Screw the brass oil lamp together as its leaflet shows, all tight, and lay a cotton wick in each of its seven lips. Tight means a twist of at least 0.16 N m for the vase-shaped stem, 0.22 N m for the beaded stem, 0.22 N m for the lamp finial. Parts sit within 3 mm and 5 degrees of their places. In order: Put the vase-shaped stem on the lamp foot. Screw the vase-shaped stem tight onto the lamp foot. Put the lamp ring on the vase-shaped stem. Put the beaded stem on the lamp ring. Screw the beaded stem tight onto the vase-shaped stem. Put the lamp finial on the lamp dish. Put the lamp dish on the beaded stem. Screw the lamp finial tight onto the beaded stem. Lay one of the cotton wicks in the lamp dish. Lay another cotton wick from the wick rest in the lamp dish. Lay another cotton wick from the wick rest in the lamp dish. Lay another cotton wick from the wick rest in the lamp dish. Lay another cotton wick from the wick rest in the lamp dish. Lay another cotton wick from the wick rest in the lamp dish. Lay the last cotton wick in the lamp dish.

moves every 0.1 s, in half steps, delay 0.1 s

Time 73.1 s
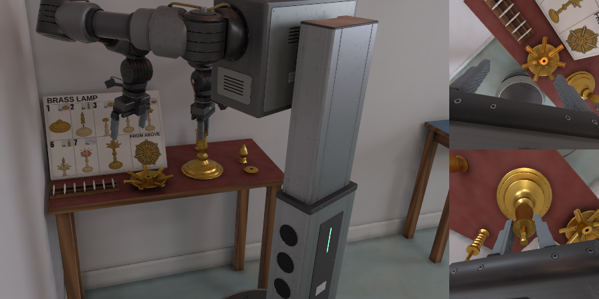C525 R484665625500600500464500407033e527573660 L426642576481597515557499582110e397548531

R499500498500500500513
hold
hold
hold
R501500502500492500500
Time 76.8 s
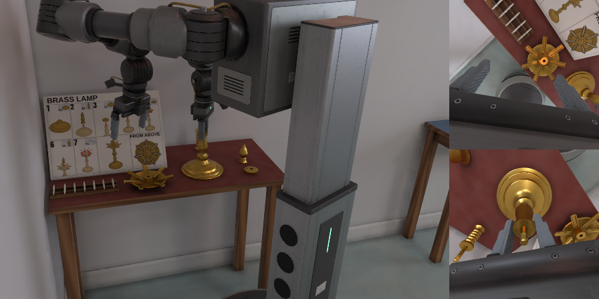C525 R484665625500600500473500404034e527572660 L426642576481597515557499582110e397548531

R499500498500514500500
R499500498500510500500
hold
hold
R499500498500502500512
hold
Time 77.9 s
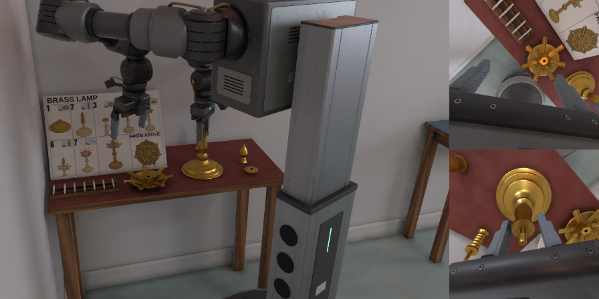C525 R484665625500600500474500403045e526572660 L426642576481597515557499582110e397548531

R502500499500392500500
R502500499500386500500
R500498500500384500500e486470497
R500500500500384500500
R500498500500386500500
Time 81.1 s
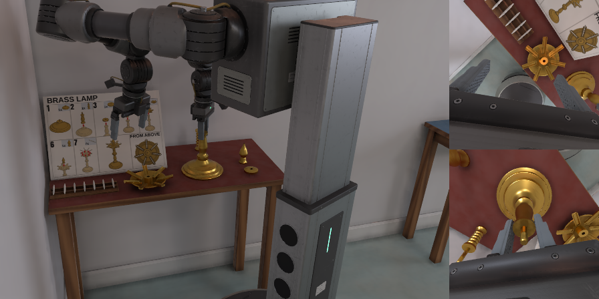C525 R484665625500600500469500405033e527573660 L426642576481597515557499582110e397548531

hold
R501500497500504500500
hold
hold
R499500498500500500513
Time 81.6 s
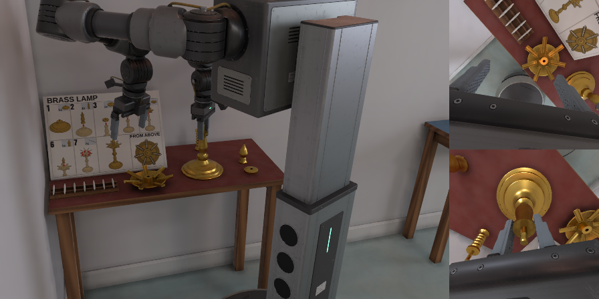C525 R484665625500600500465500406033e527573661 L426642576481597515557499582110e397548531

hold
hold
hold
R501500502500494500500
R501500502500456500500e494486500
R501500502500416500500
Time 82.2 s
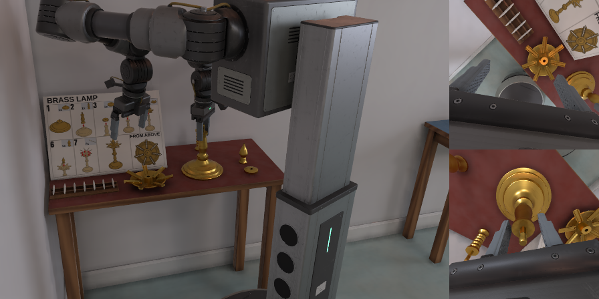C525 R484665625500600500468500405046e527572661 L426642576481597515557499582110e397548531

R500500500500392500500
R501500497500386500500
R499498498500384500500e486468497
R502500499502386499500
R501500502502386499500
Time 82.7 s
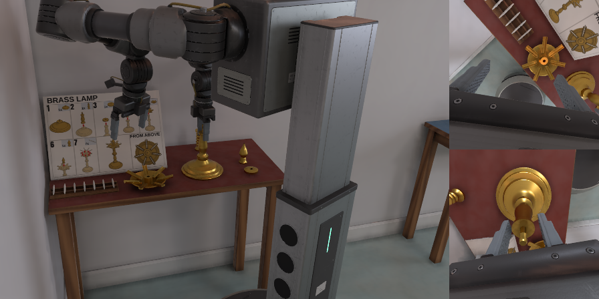C525 R484665625500600500548500412046e525568660 L426642576481597515557499582110e397548531

R502500499499392498500
R500498500500428500500
hold
hold
hold
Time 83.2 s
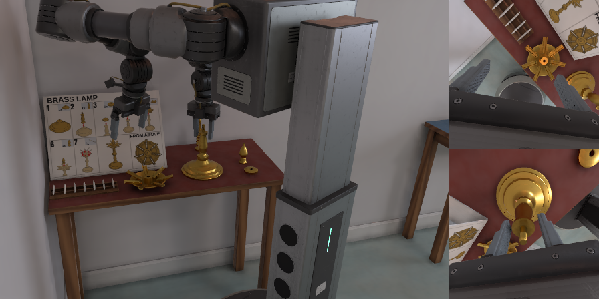C525 R484665625500600500594500465046e522563659 L426642576481597515557499582110e397548531

R501500502500500500460
R500500500500500500460
R500500500500500500460
R500500500500500500460
hold
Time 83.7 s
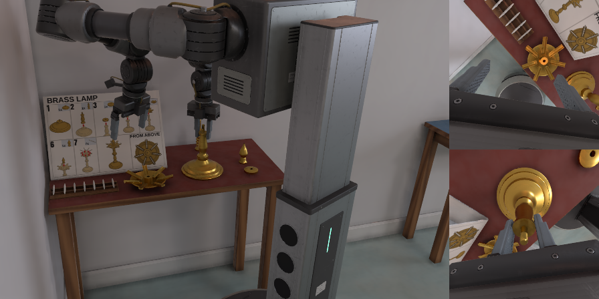C525 R484665625500600500594500465033e522563659 L426642576481597515557499582110e397548531

hold
R502500499500520500500
R500500500500552500500e503506501
R502500499500580500500
R502500499500594500500
R502500499498596501500
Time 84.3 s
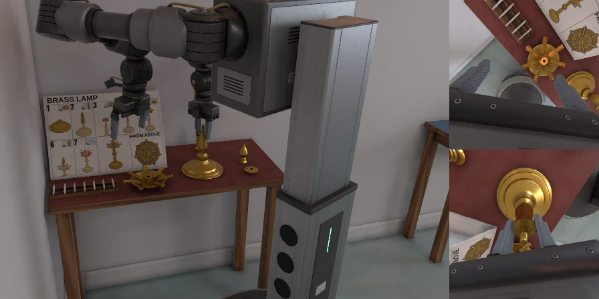C525 R484665625500600501575501433033e523564660 L426642576481597515557499582110e397548531

R502500499497594499500
R502500499500594500500e506520500
R502500499500592500500
R499500498500582500500
R501502497500568500500
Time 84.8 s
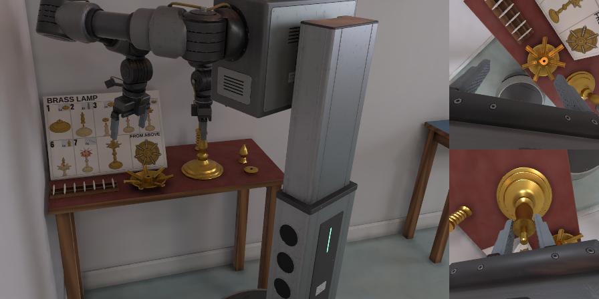C525 R484665625500600500506500400033e526570660 L426642576481597515557499582110e397548531

R499500498500552500500
R501500497498540501500
R501502497500528500500
R501502497498520501500
R499502498500514500500e497498499
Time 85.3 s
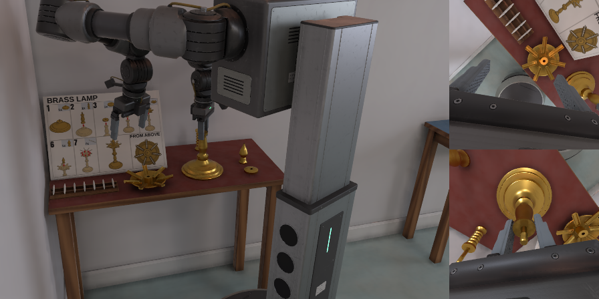C525 R484665625500600500470500404033e527573660 L426642576481597515557499582110e397548531

R499500498500510500500
hold
hold
hold
R499500498500500500513
hold
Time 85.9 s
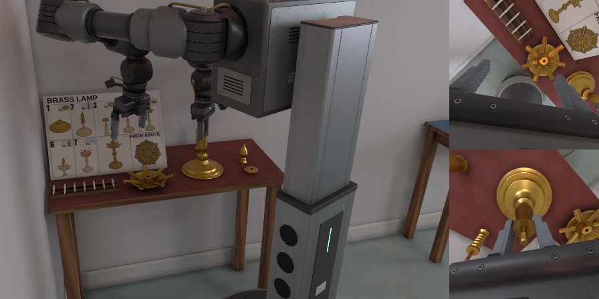C525 R484665625500600500465500406033e527572660 L426642576481597515557499582110e397548531

hold
hold
R503500501500494500500
R503500501500458500500
R500500500500416500500
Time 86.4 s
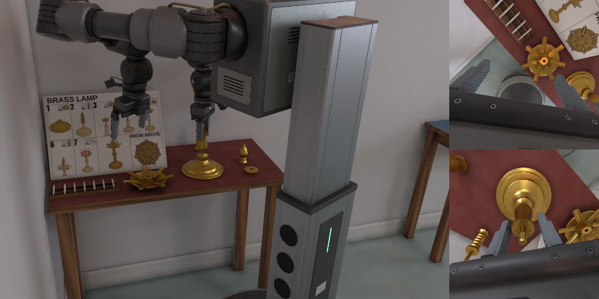C525 R484665625500600500468500405046e527572660 L426642576481597515557499582110e397548531

R499500498500390500500
R499500498500386500500e486472497
R500500500500386500500
R501498502500386500500
R501498502500384500500
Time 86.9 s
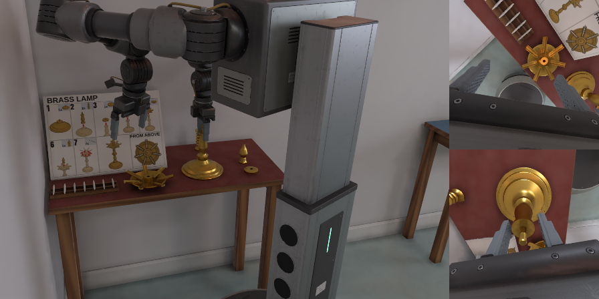C525 R484665625500600500548500412046e524567660 L426642576481597515557499582110e397548531

R500500500500392500500e485474493
R500500500500428500500
hold
hold
R500500500500500500500
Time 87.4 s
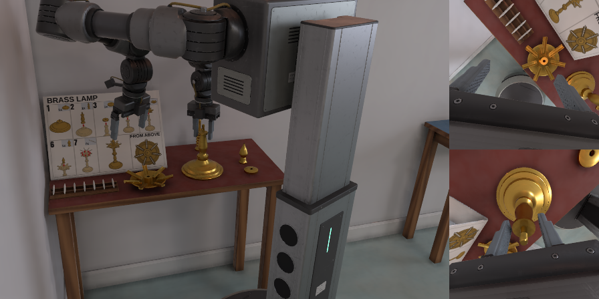C525 R484665625500600500594500465046e522563659 L426642576481597515557499582110e397548531

hold
hold
R500500500500500500460
R500498500500500500460
R500498500500500500460
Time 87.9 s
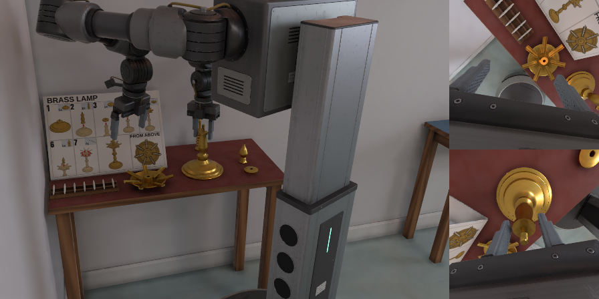C525 R484665625500600500594500465037e522563659 L426642576481597515557499582110e397548531

R500500500500502500463
hold
hold
R500500500500518500500
R500500500500552500500
R500500500500582500500
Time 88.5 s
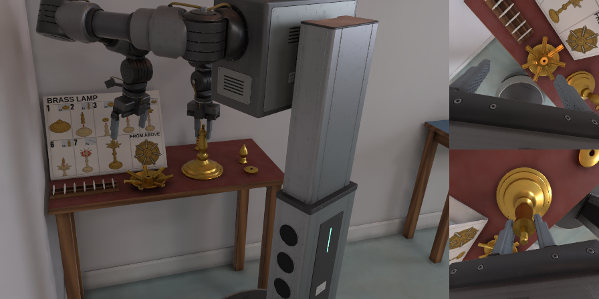C525 R484665625500600500591500458033e522564659 L426642576481597515557499582110e397548531

R500500500500594500500e513520506
R502500499500596500500
R500500500500594500500
R500500500501594502500e510520503
R502500499500590500500
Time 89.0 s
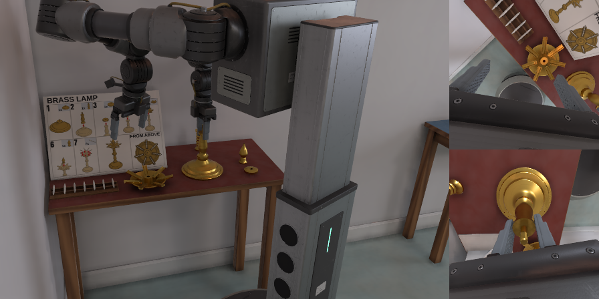C525 R484665625500600500535500406033e525569660 L426642576481597515557499582110e397548531

R502500499500582500500
R502502499500570500500
R499502498500552500500
R499502498500540500500
R499502498500528500500
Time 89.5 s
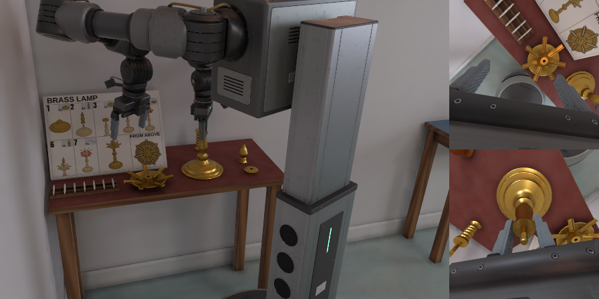C525 R484665625500600500479500402033e527572660 L426642576481597515557499582110e397548531

R501502497500520500500
R501500497500514500500
R501500497500510500500
hold
hold
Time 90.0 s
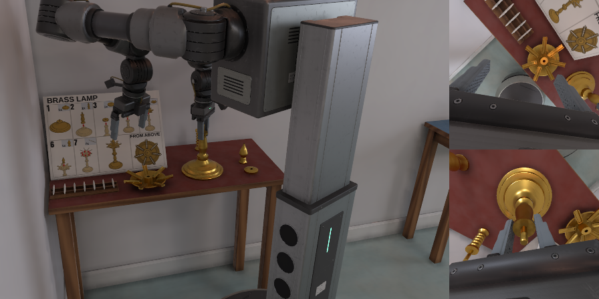C525 R484665625500600500466500406033e527573660 L426642576481597515557499582110e397548531

R499500498500510500500e494484500
R499500498500520500500e492476501
R499500498500526500500
R501500497500524500500
R501500497500522500500
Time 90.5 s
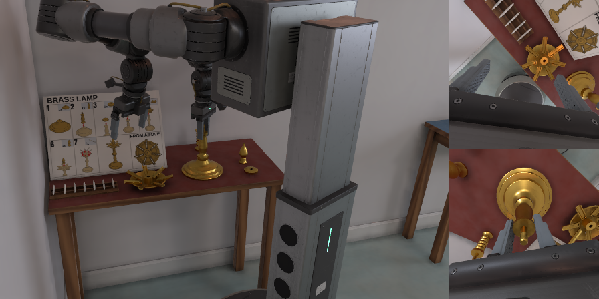C525 R484665625500600500456500410033e526570660 L426642576481597515557499582110e397548531

R501500497500518500500
R499500498500512500500
R499500498500508500500
hold
hold
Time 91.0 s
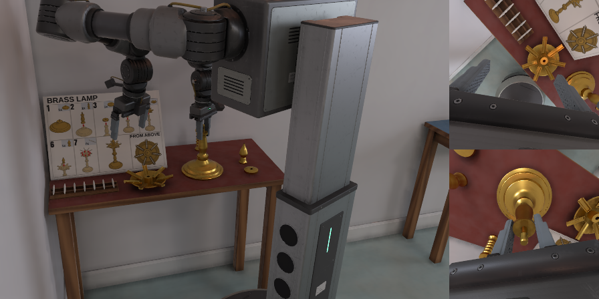C525 R484665625500600500446500416033e526571660 L426642576481597515557499582110e397548531

R499500498500502500540
R499500498500502500540
R500500500500502500540
R500500500500502500528
hold
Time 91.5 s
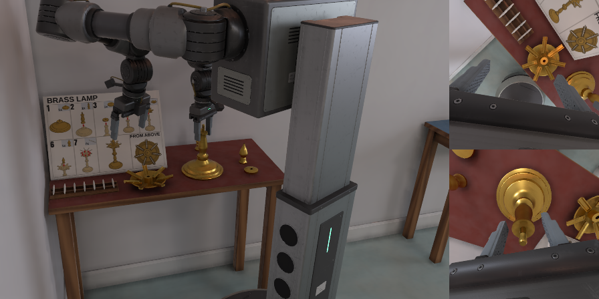C525 R484665625500600500445500416064e526571660 L426642576481597515557499582110e397548531

hold
hold
hold
R500472500
R502444499501494502500e498450511
R513426495501470504500e497418516
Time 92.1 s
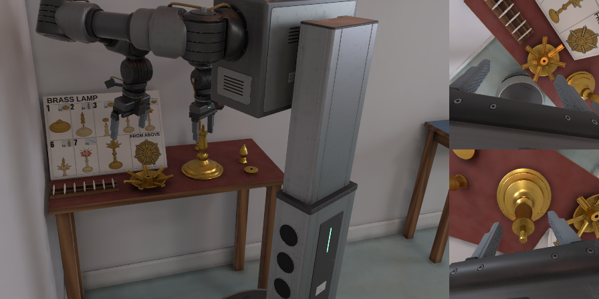C525 R484660625500600500445500416078e526568661 L426642576481597515557499582110e397548531

R531434491503440503500e502416516
R548460491506418504500
R561490493508408504500
R563516496510406503500
R559528500511404502500
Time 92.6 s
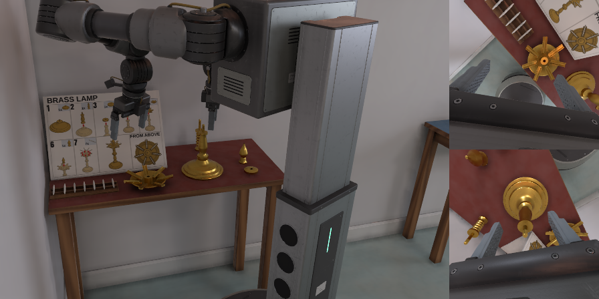C525 R494652623495600504500504400078e528557665 L426642576481597515557499582110e397548531

R554534502513404502500
R550534503513402500500
R548536504515402499500
R546536504515404499500
R544538505516404498500
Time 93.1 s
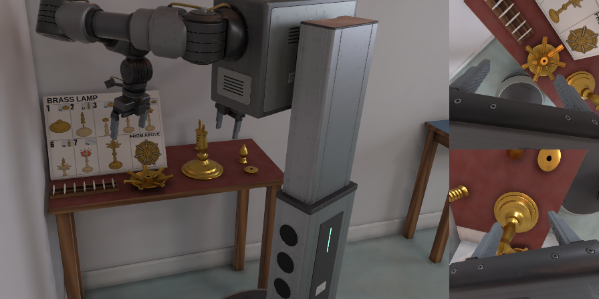C525 R507660624489599508574513434078e534562668 L426642576481597515557499582110e397548531

R544538505518404498500
R544540505520404497500
R546540504522404496500
R546542504522404496500
R550544503523406494500e557556509
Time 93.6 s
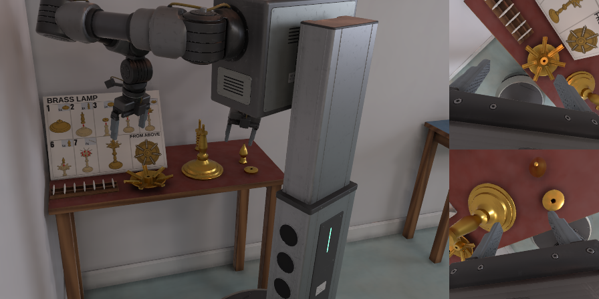C525 R519671625482597514597515520078e544575670 L426642576481597515557499582110e397548531

R552548502523408494500e584570508
R552550502523412494500e595566508
R544548503521428494500e594560506
R531540504516446496500e590548501
R516524503510470498500e564532500
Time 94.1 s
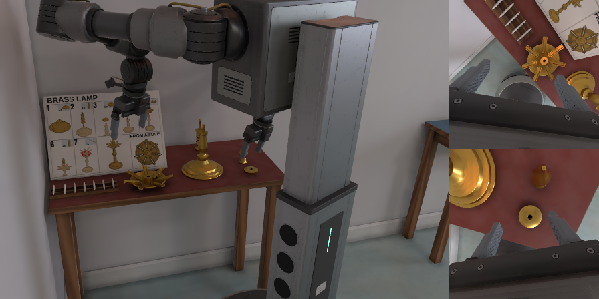C525 R530683626477596517564501577078e564589671 L426642576481597515557499582110e397548531

Re532514499
hold
hold
hold
R500516500
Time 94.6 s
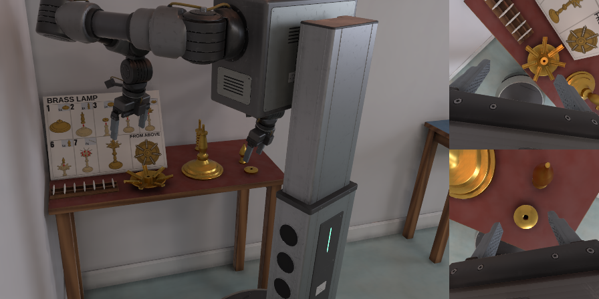C525 R530684626476595518559500580078e568591671 L426642576481597515557499582110e397548531

R498530501
R498540501
R496538501
R497538503
R498538501
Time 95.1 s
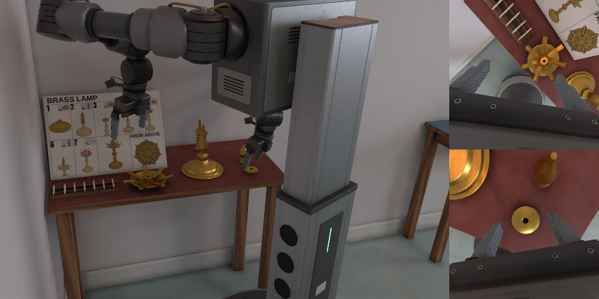C525 R530692626477596518560500580078e571595670 L426642576481597515557499582110e397548531

R498534501
R500528500
R498514501
R500506500
hold
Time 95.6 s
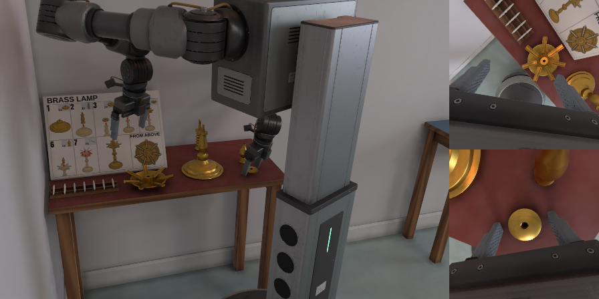C525 R530698626476596518559500580078e573598668 L426642576481597515557499582110e397548531

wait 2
R500498500500500500460
R500498500500500500460
R500500500500500500460
R500500500500500500460
R500500500500500500460
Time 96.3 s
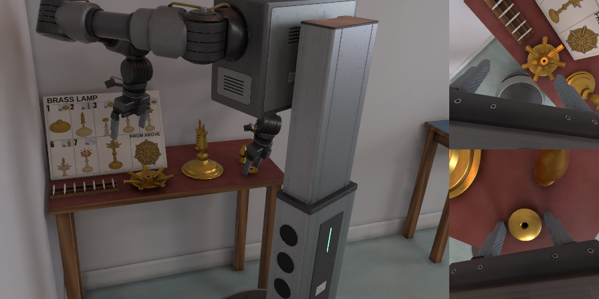C525 R530698627476596518559500580058e573598668 L426642576481597515557499582110e397548531

R500500500500500500490
R500500500500500500490
R500500500500500500490
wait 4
R499480498
R496456499
R480420503500496500500e464456519
R460394508499492498500e429436522
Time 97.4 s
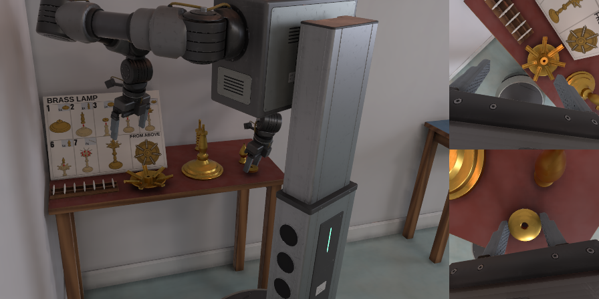C525 R529693627476596518559500580053e571595670 L426642576481597515557499582110e397548531

R439376514499486498500e404412522
R426372519501482497500e398396518
R419370517502478499500e405380514
R415374512502478499500e420380508
R408376506500478500500e428380496
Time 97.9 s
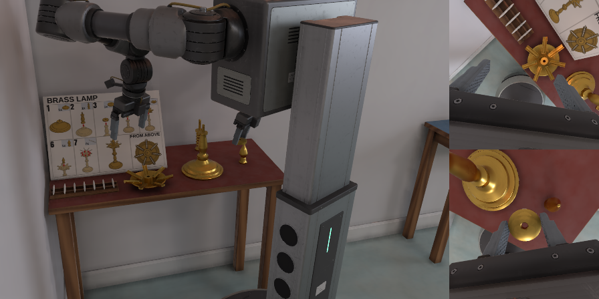C525 R515666629475596514549500587053e554576674 L426642576481597515557499582110e397548531

R401384498500480500500
R395406485502486499500
R394434477502492499500
R415482476500496500500
R442520481
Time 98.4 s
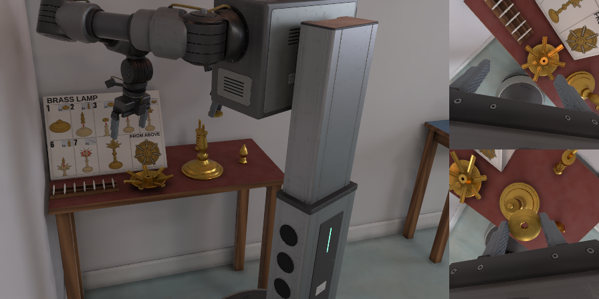C525 R491642628473596511537499593053e536552670 L426642576481597515557499582110e397548531

R473546491
R492546496
R502530499
R502512499
hold
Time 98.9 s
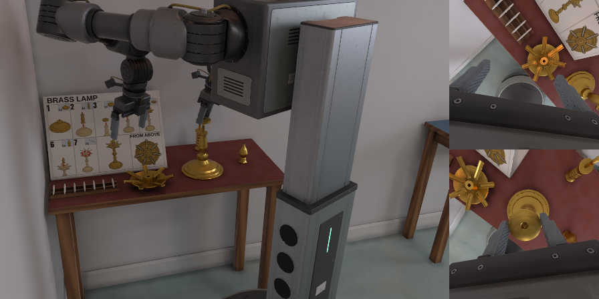C525 R483649625473596511536500593053e531559666 L426642576481597515557499582110e397548531

hold
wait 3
R502498499
hold
hold
hold
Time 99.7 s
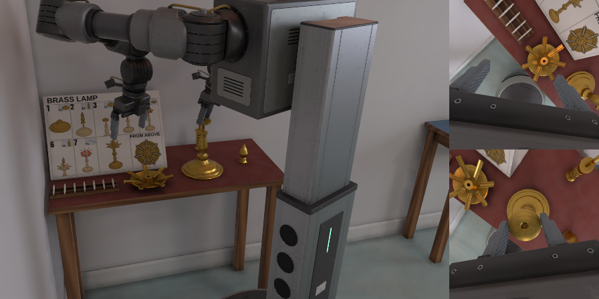C525 R483649625473596511536500593053e531560666 L426642576481597515557499582110e397548531

R500506500
R499512503
R499516503
R501514502
hold
hold
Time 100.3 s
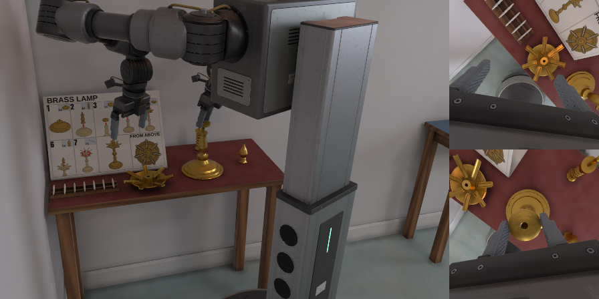C525 R483653626473596511536500593053e531562666 L426642576481597515557499582110e397548531

hold
R500514500
R500528500
R502532499e500518494
R500522500e501512496
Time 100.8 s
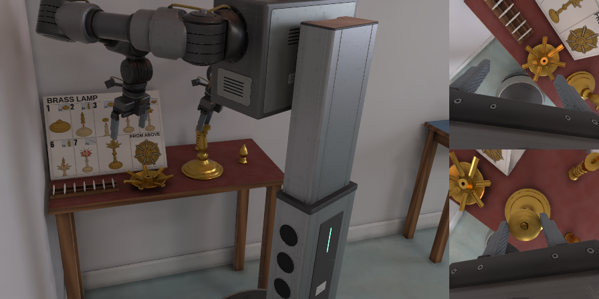C525 R483657626473596511536500593053e532566666 L426642576481597515557499582110e397548531

hold
hold
R502500499
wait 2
R502502499500500500511
hold
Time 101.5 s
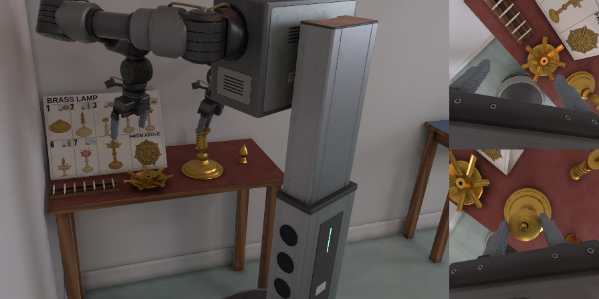C525 R483658626473596511536500593053e532566666 L426642576481597515557499582110e397548531

hold
R500500500
hold
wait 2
R500476500
R501448502499498498500
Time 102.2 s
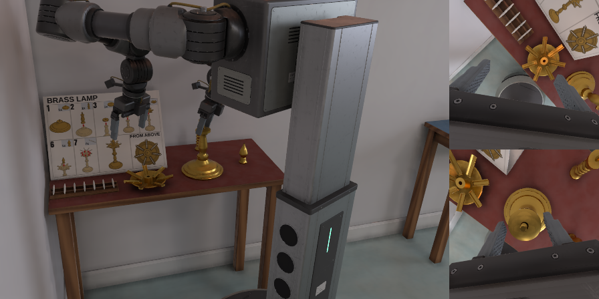C525 R483658626473596511536500593064e532566666 L426642576481597515557499582110e397548531

R500416511500494494500
R498400524500488489500
R494412549500484487500
R493442573499484485500
R493484603498482484500
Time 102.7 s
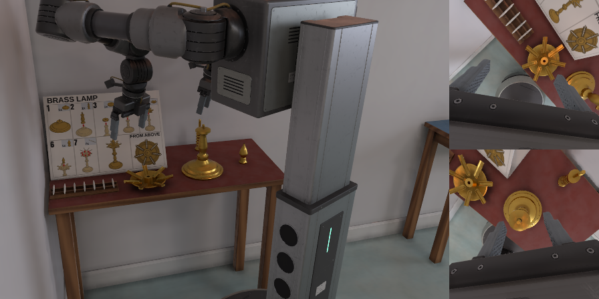C525 R483639632478597509528498596064e533551669 L426642576481597515557498582110e397548531

R490520619498478482500e530494517
R490552623497476480500
R489568615495476481500
R491584603496476482500
R491588593497478486500
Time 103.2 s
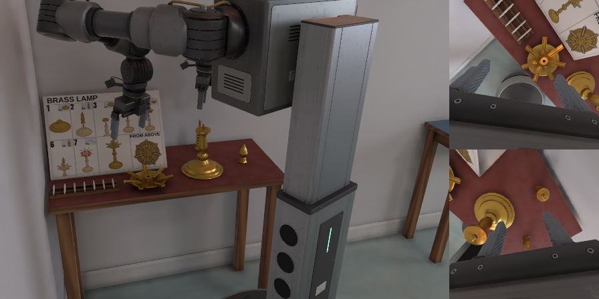C525 R480648660494600502509498600064e538550671 L426642576481597515557499582110e397548531

R494580566498484490500
R497562539498490494500
R499536515
R499514504
hold
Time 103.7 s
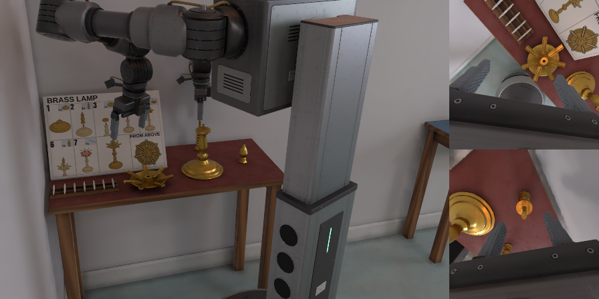C525 R479663672500600499499501600064e532561666 L426642576481597515557499582110e397548531

R500500500502500499500
hold
hold
R499518498
R497538499
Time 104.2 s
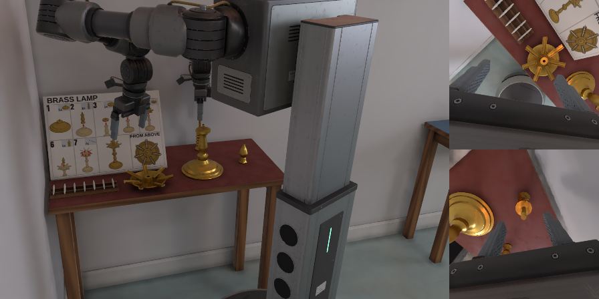C525 R479664672500600500499500600064e531562666 L426642576481597515557499582110e397548531

R497556499
R496560501
R498562501
R500560500
R500546500
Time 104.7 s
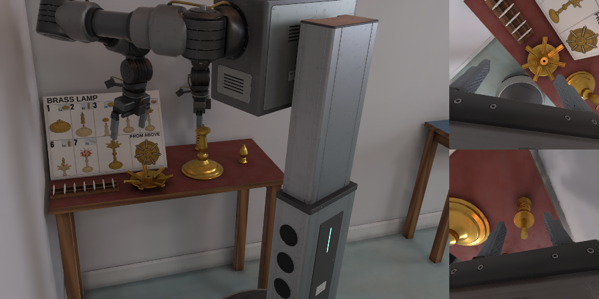C525 R479677672500600500499500600064e528570662 L426642576481597515557499582110e397548531

R500532500
R500516500
hold
hold
hold
R500498500500500500460
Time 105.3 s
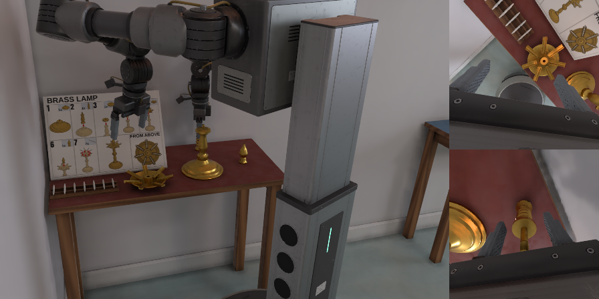C525 R479683672500600500499500600064e526576658 L426642576481597515557499582110e397548531

R500498500500500500460
R500500500500500500460
R500500500500500500460
R500500500500500500464
hold
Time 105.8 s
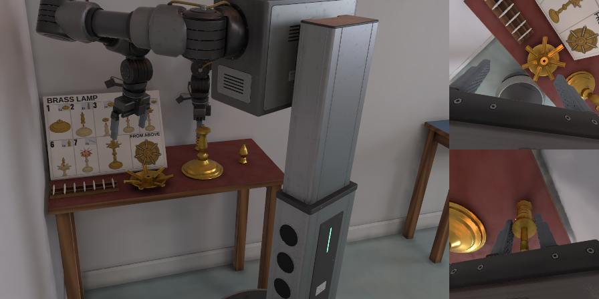C525 R479683672500600500499500600035e526576658 L426642576481597515557499582110e397548531

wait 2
R500482500
R499462498500494500500
R501430496500476500500
R502404489500454500500
R503390478500436500500
R504390469500424500500
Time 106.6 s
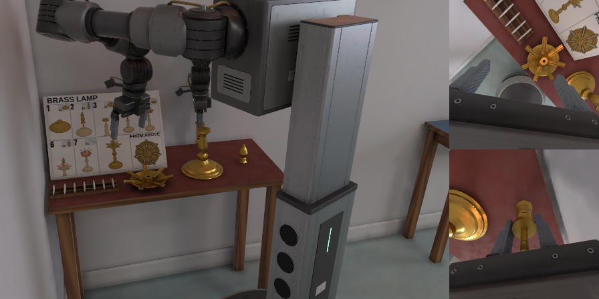C525 R479671671500600500484500599035e529566663 L426642576481597515557499582110e397548531

R504398458499418498500
R504404452499416498500
R507412444499416498500e499412496
R508418440500414500500e499412492
R509424433500414500500
